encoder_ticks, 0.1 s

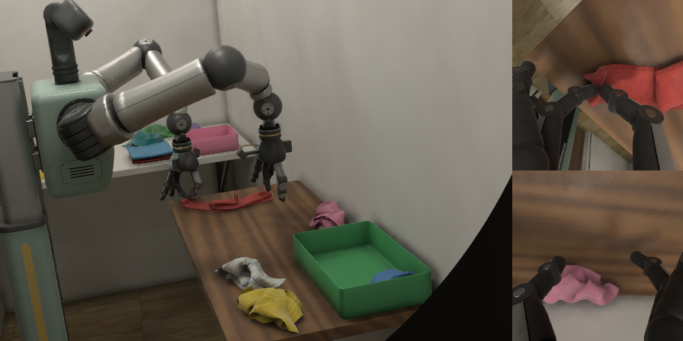R joints 114 24 -115 97 -72 20 68, 545 -121 104, 0 1 -100, -6 100 1, 79, tips 0 -49 145, 23 101 131, 0 48 147, -23 101 131. L joints 113 43 -123 137 -67 0 -45, 363 195 32, 0 0 -100, 71 -71 0, 0, tips 0 11 143, 23 -78 145, 0 -7 144, -23 -84 143. Torso joints 649. Base. Camera -4 -1859 686, 27 92 -27, 95 -30 -9
3341,2320,735,3154,1234,2272,2824,79,0,-49,145,23,101,131,0,48,147,-23,101,131,3336,2536,652,3611,1291,2043,1532,0,0,11,143,23,-78,145,0,-7,144,-23,-84,143,649,0,0,2048

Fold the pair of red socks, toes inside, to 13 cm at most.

3341,2320,734,3154,1234,2271,2824,80,0,-49,145,23,103,129,0,48,147,-23,103,129,3355,2530,671,3608,1281,2077,1551,0,0,4,141,23,-79,145,0,2,141,-23,-89,140,649,0,0,2048
